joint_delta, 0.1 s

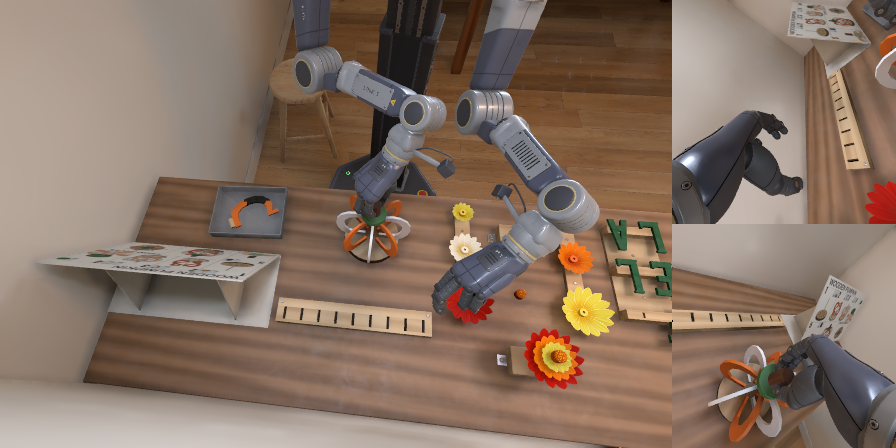R joints -29 34 -36 73 -19 -102 89, 447 74 181, 0 1 -100, 85 -53 0, 17, tips 14 30 124, 24 62 125, 6 63 124, -10 42 56, -22 42 51. L joints 11 33 18 74 36 -79 -86, 613 285 242, 40 5 -92, -58 79 -21, 71, tips 15 -4 124, 24 -90 125, 6 -89 125, -10 -40 66, -21 -39 60. Torso joints 754. Base. Camera 834 150 908, -39 -18 -90, -35 94 -4

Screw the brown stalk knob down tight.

R434571553368529417687485t503520494i497488496m500492497r500500500l500500500 L500501500498500501500499t500500500i500500500m500500500r500500500l500500500 B500500500
